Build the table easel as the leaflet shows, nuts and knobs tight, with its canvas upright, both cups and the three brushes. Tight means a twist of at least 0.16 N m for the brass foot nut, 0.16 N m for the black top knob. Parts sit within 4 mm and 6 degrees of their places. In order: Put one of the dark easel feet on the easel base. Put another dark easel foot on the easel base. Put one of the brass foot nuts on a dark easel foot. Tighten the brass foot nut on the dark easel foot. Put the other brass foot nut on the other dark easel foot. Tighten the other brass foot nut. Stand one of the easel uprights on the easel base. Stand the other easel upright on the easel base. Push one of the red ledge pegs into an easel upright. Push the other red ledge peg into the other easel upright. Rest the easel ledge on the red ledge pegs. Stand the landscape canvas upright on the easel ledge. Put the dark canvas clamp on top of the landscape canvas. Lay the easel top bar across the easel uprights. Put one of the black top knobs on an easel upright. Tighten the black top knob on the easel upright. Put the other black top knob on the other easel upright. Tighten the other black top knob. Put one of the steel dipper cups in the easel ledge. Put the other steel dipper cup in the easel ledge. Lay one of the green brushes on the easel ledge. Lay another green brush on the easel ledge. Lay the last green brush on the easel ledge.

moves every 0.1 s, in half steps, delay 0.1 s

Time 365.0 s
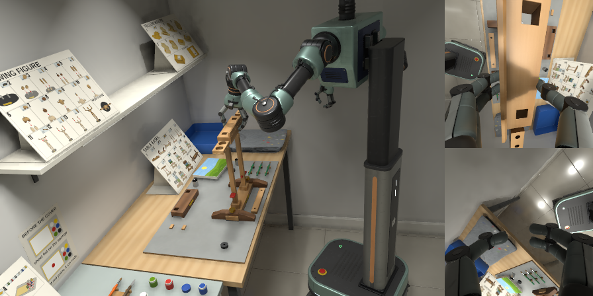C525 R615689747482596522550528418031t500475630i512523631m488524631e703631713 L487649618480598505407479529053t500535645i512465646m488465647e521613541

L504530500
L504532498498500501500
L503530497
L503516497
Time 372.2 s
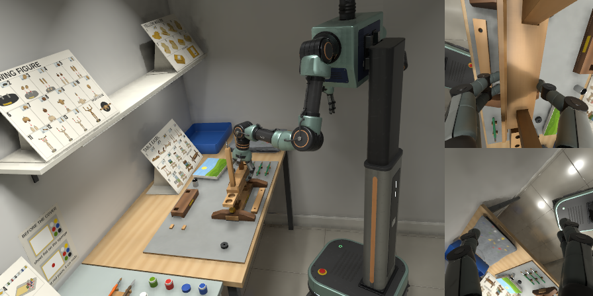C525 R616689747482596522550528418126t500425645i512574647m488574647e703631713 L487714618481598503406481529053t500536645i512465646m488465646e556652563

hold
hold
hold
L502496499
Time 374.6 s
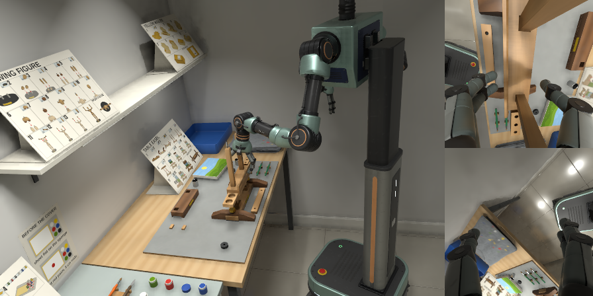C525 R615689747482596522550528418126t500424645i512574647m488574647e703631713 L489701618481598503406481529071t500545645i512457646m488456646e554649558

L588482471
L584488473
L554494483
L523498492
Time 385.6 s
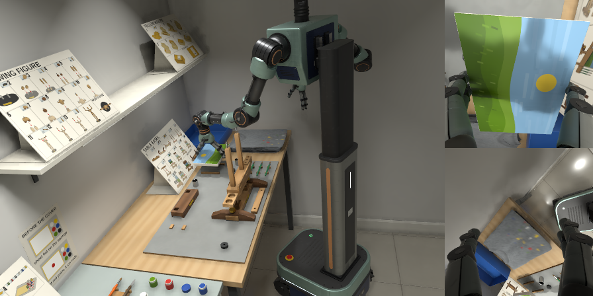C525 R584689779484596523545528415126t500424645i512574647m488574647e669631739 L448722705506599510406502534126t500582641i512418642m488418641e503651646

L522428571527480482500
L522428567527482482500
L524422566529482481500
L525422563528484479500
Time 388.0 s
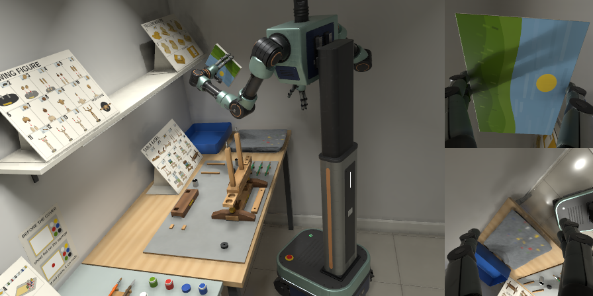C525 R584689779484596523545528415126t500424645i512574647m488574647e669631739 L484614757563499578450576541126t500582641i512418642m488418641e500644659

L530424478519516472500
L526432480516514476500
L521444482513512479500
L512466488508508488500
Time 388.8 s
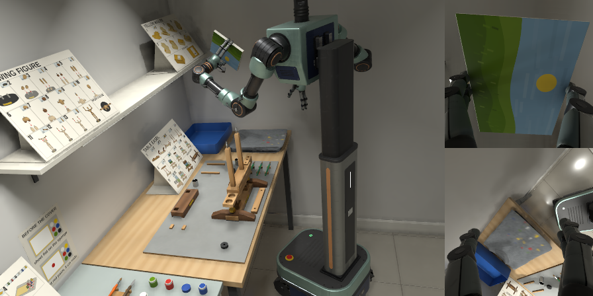C525 R584689779484596523545528415126t500424645i512574647m488574647e669631739 L491596752569474567474578557126t500582641i512418642m488418641e502644662

B497502502
B491507506
L501496493 B483512510
B476517514
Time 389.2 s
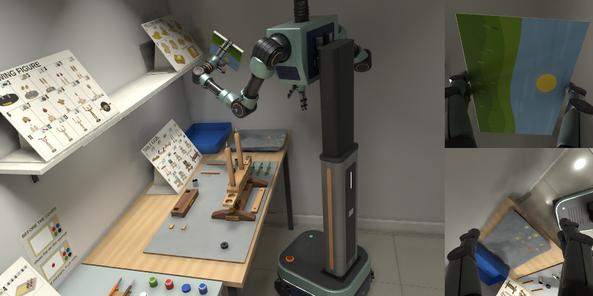C525 R583690776483596523546528416126t500424645i512574647m488574647e668631737 L490596748568474568473578557126t500582641i512418642m488418641e503644656

B469521519
B464525523
B459529526
B454532528
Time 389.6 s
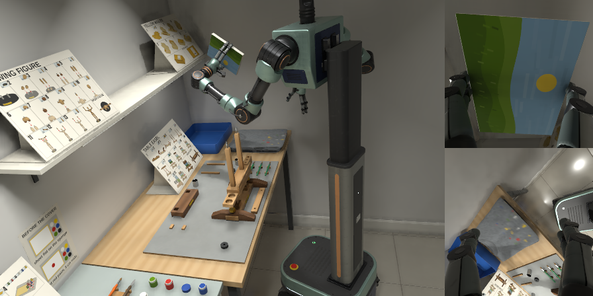C525 R579689756482596522551528419126t500424645i512574647m488574647e667631724 L488596722564474573469578555126t500582641i512418642m488418641e507644633

B450535531
B447536533
B443539536
B441540536
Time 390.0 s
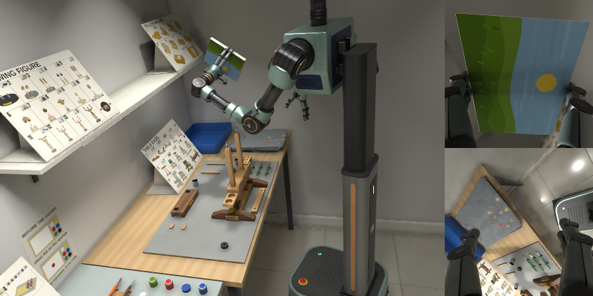C525 R575690733480596520558528423126t500424645i512574647m488574647e666631710 L488596692557474578465578552126t500582641i512418642m488418641e513644608

B441540536
B439541538
B440541538
B441540537
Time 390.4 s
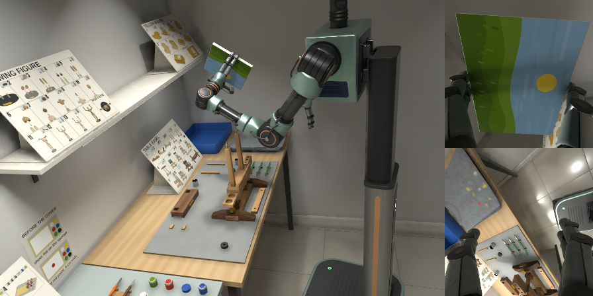C525 R574689701478596518566528430126t500424645i512574647m488574647e667631689 L492596650548474583459578548126t500582641i512418642m488418641e526644572

B445538534
B447536533
Lt500479508m500518507 B452533530
B457530527
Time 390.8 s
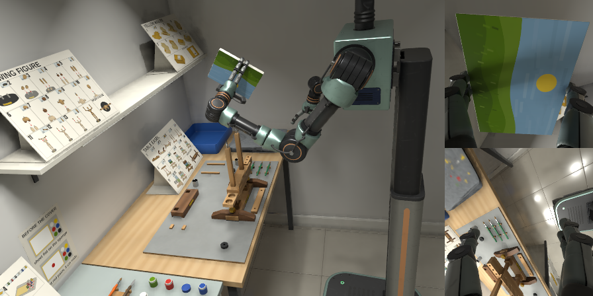C525 R577689669476596516573529438126t500424645i512574647m488574647e670631665 L501596609539474588454577543126t500583641i512418642m488418642e545644531

B462527524
B467523520
B473518516
B480514512
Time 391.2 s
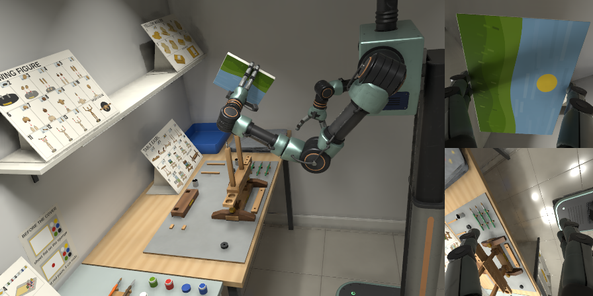C525 R580689653475596515577528442126t500424645i512574647m488574647e672631655 L507596589534474590452577541126t500583641i512419642m488419642e554644515

B487509509
B494504504
hold
hold
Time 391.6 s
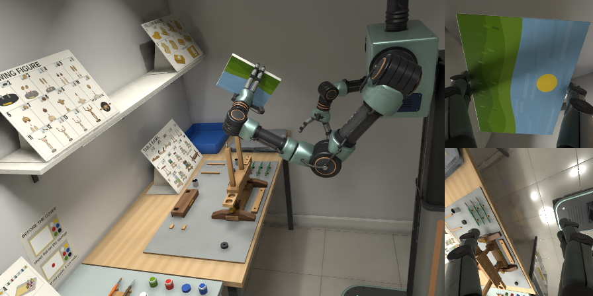C525 R581689647475596514578529444126t500424645i512574647m488574647e674631650 L510596581532474591451577540126t500583641i512419642m488419642e560644507

hold
hold
hold
hold
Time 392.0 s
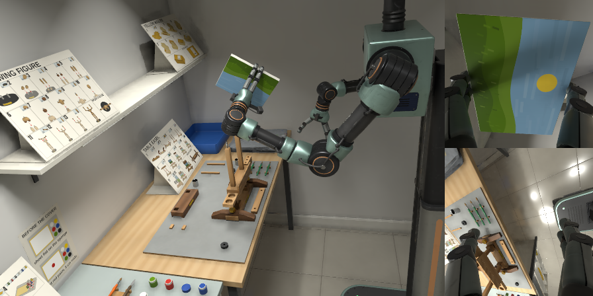C525 R581690648475596514578528444126t500424645i512574647m488574647e674631650 L509596583532474591451578539126t500583641i512419642m488419642e560644507

hold
hold
R493480490489506496500t500503500i500497500m500497500 L491504493506502489500
R488460477481512491500t500512500i500489500m500489500 L481510486509504476500
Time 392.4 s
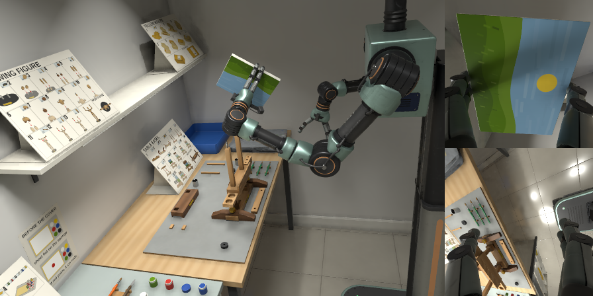C525 R580688647476596512577526442126t500425645i512574647m488573647e673631651 L509596582532472590453578541126t500583641i512419642m488419642e560644506

R482444469474516490500t500512500i500488500m500489500 L474516481513506468500
R481440467471518489500t500511500i500490499m500489499 L473516479514506468500
R481438467470518487500t500508500i500490499m500490499 L474516481514506466500
R481438467470518487500t500506500i500490500m500489500 L475514482514506466500
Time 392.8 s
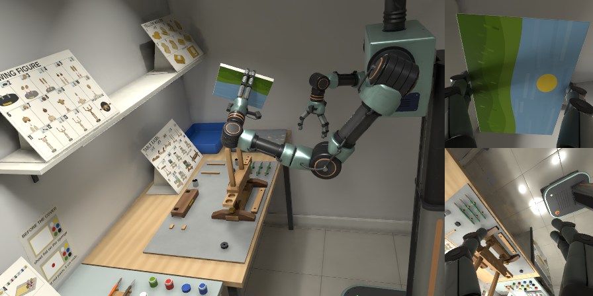C525 R576676640485599494570507429103t500439646i512559647m488559647e663631657 L502599578527456586475583550126t500583641i512419642m488419642e560645504

R481440467470518487500t500505500i500488500m500488500 L475514482514506468500
R481440467470518487500t500506500i500488500m500487500 L477514482514506468500
R481442467468518487500t500507500i500489500m500488500 L477514482514506468500
R481440467468520487500t500508500i500488500m500488500 L474514481514506466500
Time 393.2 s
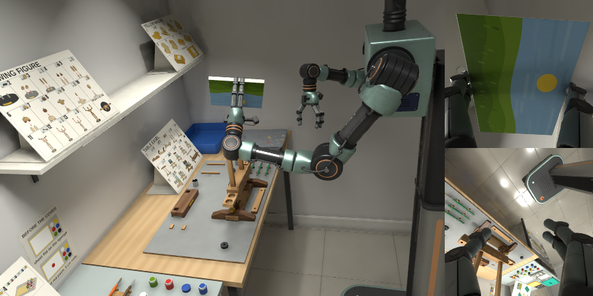C525 R572664633492596474559483421082t500446646i512546647m488545647e651633659 L497603575518442579497580559126t500583641i512419642m488419642e561646504

R481442467470520487500t500508500i500488500m500488500 L475514482514506466500
R481440467470518487500t500509500i500488500m500488500 L477514482514506468500
R481442467470518487500t500509500i500495500m500495500 L477514482514506468500
R483442466468518487500t500509500i500495500m500496500 L475512482514506466500
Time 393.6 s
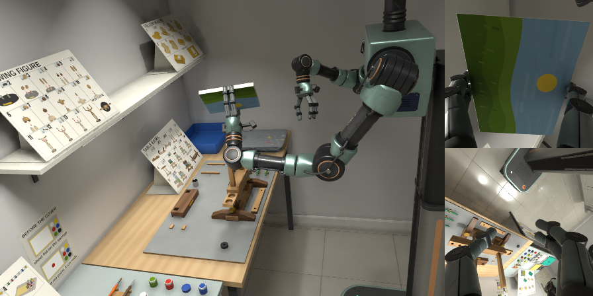C525 R568653627496590457547464420061t500455646i512534647m488533647e643635659 L491605572508432573517573566126t500583641i512419642m488419642e562646504

R481444467468518487500t500511500i500497500m500498500 L477512482514506468500t500477508i500520507m500516506
R481444467470520487500t500502500m500497500 L477512482514506468500
R477446466470520487500t500509498i500490498m500491498 L477514482514506466500
R473450468468518487500t500502500i500499500m500499500 L475512482514506466500
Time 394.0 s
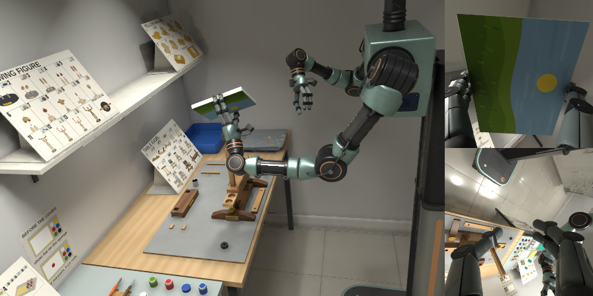C525 R564641620497579439531442425049t500464646i512531647m488530647e635635658 L485609568494425566537560571126t500583641i512419642m488419642e564647504

R469458470468518487500t500510498i500494499m500495499 L475512482514506468500
R468462470470520487500t500502501i500504501m500504501 L477512482514506468500
R463466470471520489500 L477512482514506466500
R459472472471518489500t500498501 L478510484514504468500
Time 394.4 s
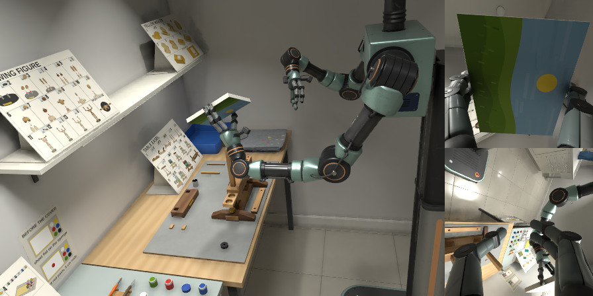C525 R557632613494564423515424436040t500471645i512527646m488527646e628638655 L479612565478422559553541574126t500583640i512419642m488419642e567649504

R454476474468518487500 L479506487511504471500
R450482476468520487500 L483504490510504478500
R446486475470520487500 L491500493505502487500
R444492476471520489500 L498498496
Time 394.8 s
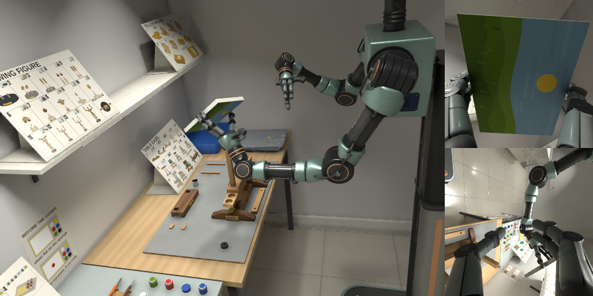C525 R546627608488546412500411454044t500469646i512530647m488530647e621641649 L474614563465423554561524575126t500583641i512419642m488419642e570650505

R440496478471520489500
R439498479471520489500
R437500479471520489500
R435500480471520489500
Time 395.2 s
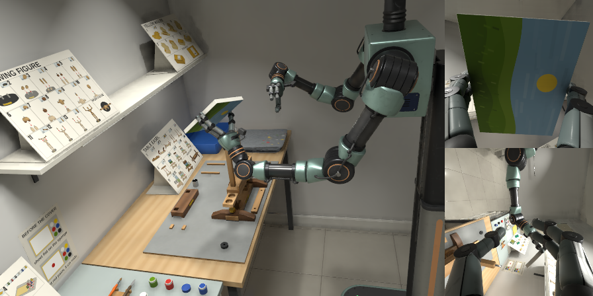C525 R532626604479527406486404475044t500469646i512530647m488530647e615645641 L474614562464424554561524575126t500583641i512419642m488419642e570650505

R434500478470520487500
R437500479470520487500
R436502478468520487500
R437500479471520489500
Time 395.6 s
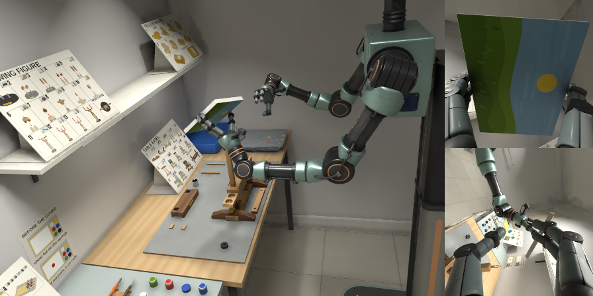C525 R517627599467509406474403500044t500469646i512530647m488530647e609647632 L474614562464424554561524575126t500583641i512419642m488419642e570650505

R439500479471520489500
R439500479471520489500
R436502478470520487500
R434500478470520487500
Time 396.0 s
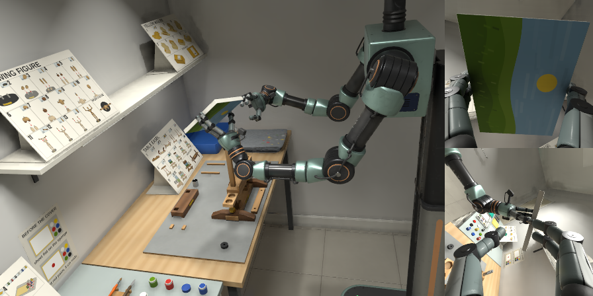C525 R501627595453490412467410528044t500469646i512530647m488530647e603648621 L474614562464424554561524575126t500583641i512419642m488419642e570650505

R436500478470520487500
R438498477471520489500
R443496474478516490500
R451494471483512492500
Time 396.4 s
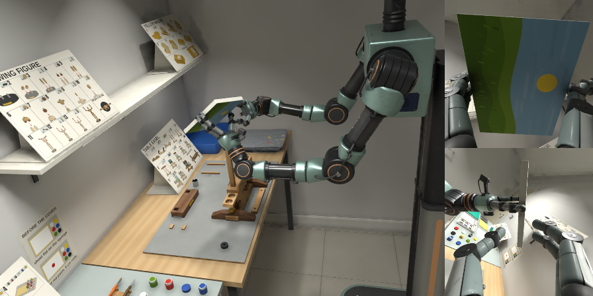C525 R487627590441478422464421549044t500469646i512530647m488530647e598648612 L474614562464424554561524575126t500583641i512419642m488419642e570650505

R472494480
R492496492497504499500
hold
hold
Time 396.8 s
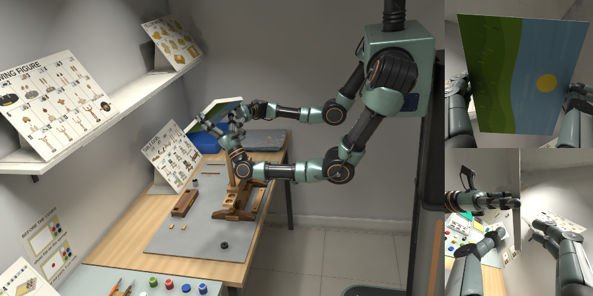C525 R483626588438476425464423554044t500469646i512530647m488530647e596647610 L474614562464424554561524575126t500583641i512419642m488419642e570650505

hold
R504498498
hold
hold
hold
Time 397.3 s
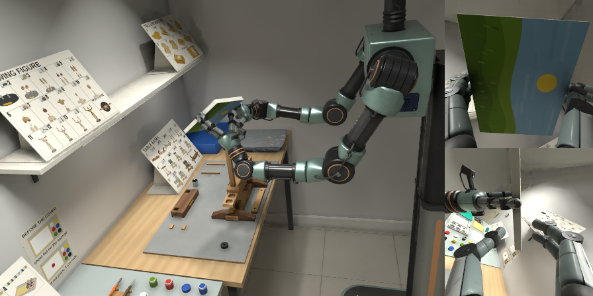C525 R483626588438476425465423554044t500469646i512530647m488530647e596647609 L474614562464424554561524575126t500583641i512419642m488419642e570650505

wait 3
R504496500 L504496498
hold
Lt500476509i500519507
hold
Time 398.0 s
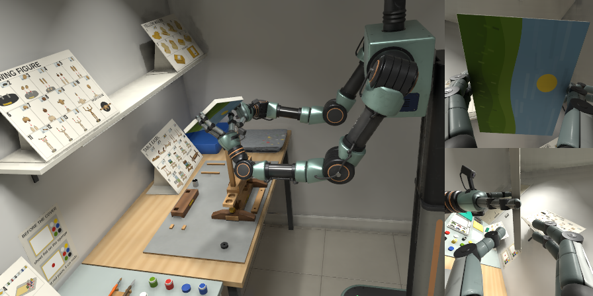C525 R483626588438476425465423554044t500469646i512530647m488530647e596647609 L474613562464424554561524575126t500583641i512419642m488419642e570650504

hold
R491494480495498498500
R480492463492498497500
R473488457
R476488465
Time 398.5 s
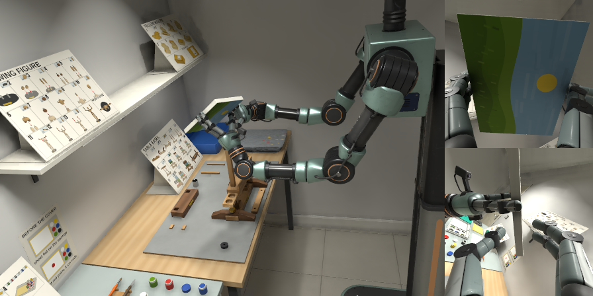C525 R480625583438474426463426556044t500469646i512530647m488530647e594646607 L474613562464424554561524575126t500583641i512419642m488419642e570650504

R487490480
R499494492
R504498500 L505496502
hold
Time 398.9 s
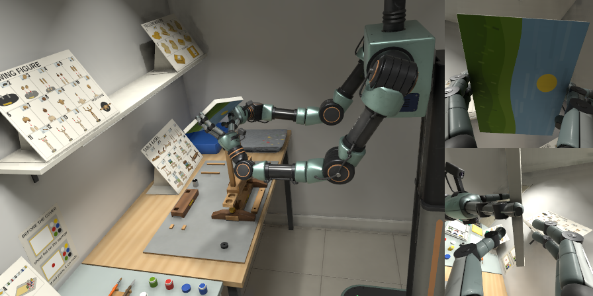C525 R477624579438475425463426556044t500469646i512530647m488530647e591644604 L474614562464424554561524575126t500583641i512419642m488419642e570650504

hold
hold
Rt500505500i500495500m500496500
Ri500494500m500495500
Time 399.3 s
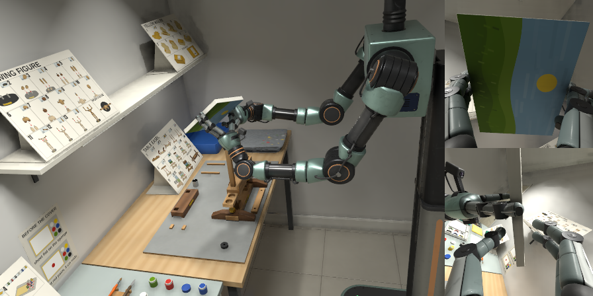C525 R477624579438475425463426556043t500470646i512529647m488530647e591644604 L474614562464424554561524575126t500583641i512419642m488419642e570650505

Rt500505500m500495500
Rt500506500i500494500m500495500
Rt500505500i500494500m500495500
Rt500506500i500494500m500495500
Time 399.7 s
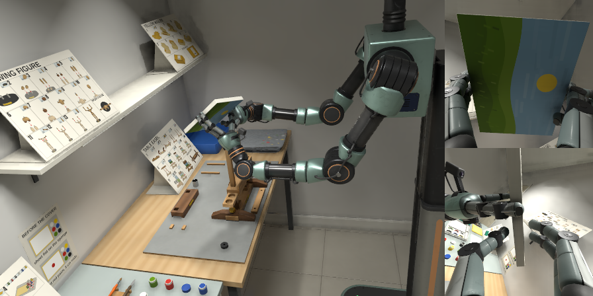C525 R478624579438475425463426556029t500477646i512522647m488523647e591644604 L474613562464424554561524575126t500583641i512419642m488419642e570650505

Rt500506500i500494500m500495500
Rt500505500i500494500m500495500
Rt500505500i500494500m500495500
Rt500505500i500494500m500495500
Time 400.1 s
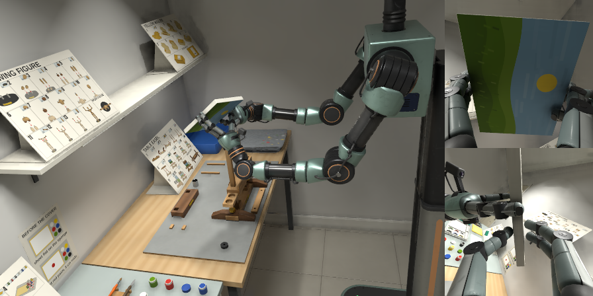C525 R477624579438475425463426556018t500482646i512516647m488518647e591644604 L474613562464424554561524575126t500583641i512419642m488419642e570650505

Rt500505500i500494500m500495500
Rt500500499i500499500m500495500
Rt500502499i500497499m500499500
Rt500511495i500491496m500494497
Rt500520491i500484493m500488494
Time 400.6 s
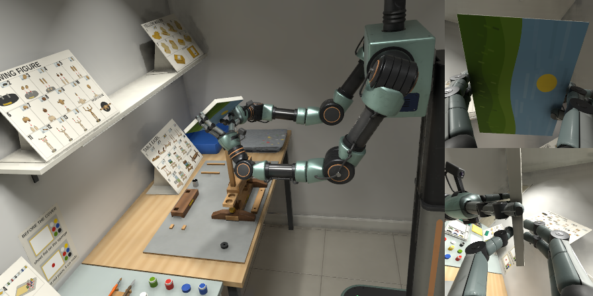C525 R478624580438475426463426556013t500484646i512514648m488514647e591644604 L474613562464424554561524575126t500583641i512419642m488419642e570650504

Rt500525487i500480491m500483492
Rt500524488
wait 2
Lt500488505i500509504m500508503
Lt500499500i500500501m500500501
Lt500501499i500499499m500499499
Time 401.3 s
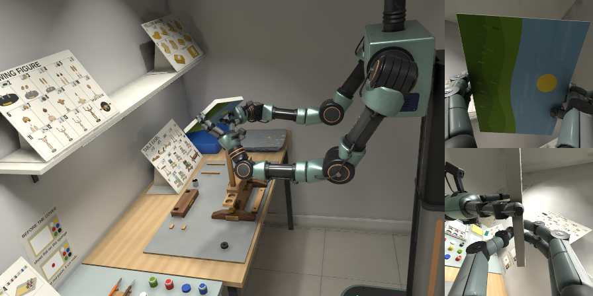C525 R477624579438475426463426556010t500486645i512513647m488513646e591644604 L474613562464424554561524575126t500583640i512418642m488418642e570650505

Lt500503498i500498498m500498498
Lt500503498i500497497m500497497
Lt500508494i500491493m500491494
Lm500491494
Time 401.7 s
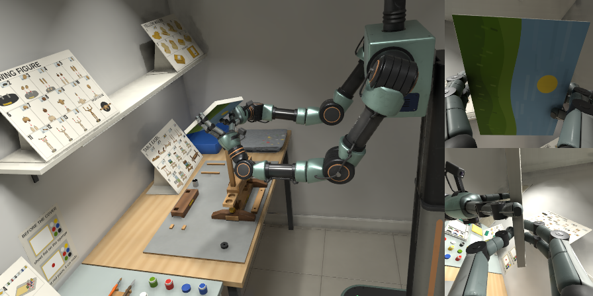C525 R478624579438475425463426556010t500486645i512513647m488514646e591644604 L474613562464424554561524575126t500588637i512414639m488414638e570650505

Lt500505496i500494496m500494496
hold
hold
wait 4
L508506494
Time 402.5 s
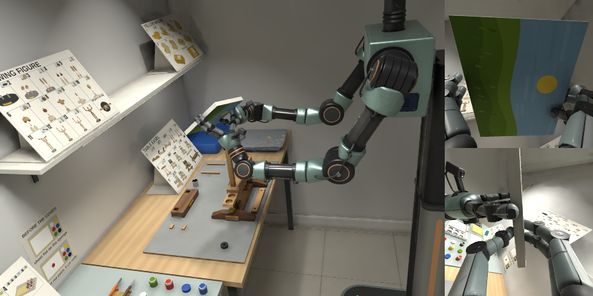C525 R477624579438475425463426556010t500486645i512513647m488514646e591644604 L474613562464424554561524575126t500593633i512408635m488408635e570650505

L514520483
L519532474
L520536472
R517502508 L516528478
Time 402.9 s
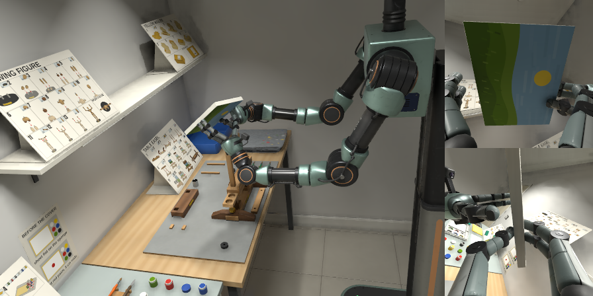C525 R477624580438475425463426556010t500486645i512513647m488514646e591644604 L476618559464424554561524575126t500593633i512408635m488408635e572652502

R542510527 L510514489
R565520546499500498500
R581522557
R588526562502500499500
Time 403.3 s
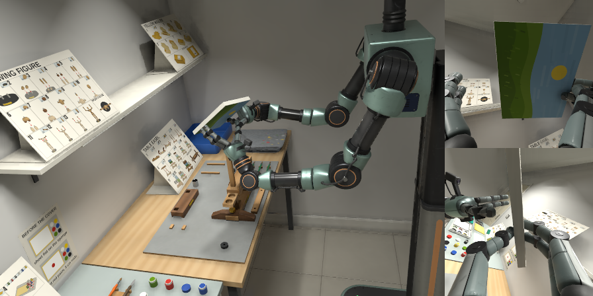C525 R487627586438476426462426556010t500486645i512513647m488514646e598648607 L478622556464424554561524575126t500593633i512408635m488408635e574653500

R587526560502500499500
R589526560
R586526559499500498500
R586526559
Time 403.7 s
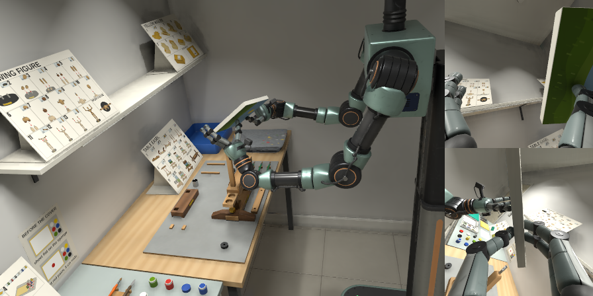C525 R505633599437477425461426555010t500486645i512513647m488514646e615654617 L478621557464424554561524575126t500593633i512408635m488408635e574653500

R587526560502500499500
R586526563502500499500 Lt500500501
R585524566503500497500
R578516569504500494500t500522489i500479490
